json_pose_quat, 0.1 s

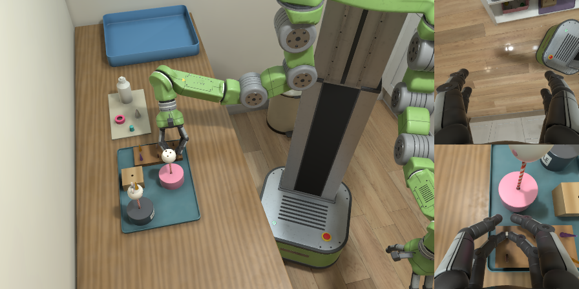R 340 -517 55, 47 27 -84, 50 -87 0, 13, tips 19 -14 147, 18 14 147, -18 8 148, -18 -8 147. L 561 258 41, 3 -4 -100, -94 -34 -1, 126, tips 18 74 147, 18 -74 147, -18 -74 147, -18 74 147. Base. Camera 1130 -122 1106, -62 -19 -76, -29 96 0
{"right": {"position": [0.340, -0.517, 0.055], "rotation": [0.072, -0.928, -0.247, -0.270], "gripper": 0.013, "thumb": [0.019, -0.014, 0.147], "index": [0.018, 0.014, 0.147], "middle": [-0.018, 0.008, 0.148], "ring": [-0.018, -0.008, 0.147]}, "left": {"position": [0.561, 0.258, 0.041], "rotation": [0.011, 0.820, -0.572, 0.024], "gripper": 0.126, "thumb": [0.018, 0.074, 0.147], "index": [0.018, -0.074, 0.147], "middle": [-0.018, -0.074, 0.147], "ring": [-0.018, 0.074, 0.147]}, "base": [0.000, 0.000, 0.000]}

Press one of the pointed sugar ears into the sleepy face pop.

{"right": {"position": [0.343, -0.517, 0.078], "rotation": [0.073, -0.927, -0.249, -0.270], "thumb": [0.019, -0.015, 0.147], "middle": [-0.018, -0.006, 0.141], "ring": [-0.018, 0.007, 0.141]}, "left": {"rotation": [0.011, 0.820, -0.572, 0.025]}}
